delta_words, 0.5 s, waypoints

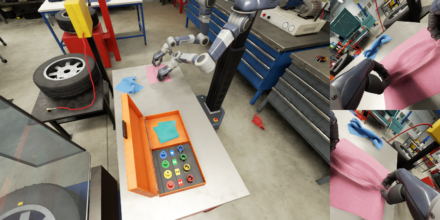R -78 803 1191, -9 100 -2, -97 -9 -21, 3, tips 17 44 121, 23 62 125, 6 61 124, -10 43 56, -22 41 51. L -32 804 993, -10 99 -2, 97 10 20, 0, tips 18 -43 121, 24 -58 124, 7 -58 124, -10 -43 56, -22 -42 51. Base. Camera 817, -1 77 63, 100 1 0

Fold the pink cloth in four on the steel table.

R up 30 tipright 1 close 3t500514494i499489496m499491496r500499501l501499501 L up 30 tipaway 1 tipright 3t500484493i498511496m499509496r499500500l500500500 B500499500
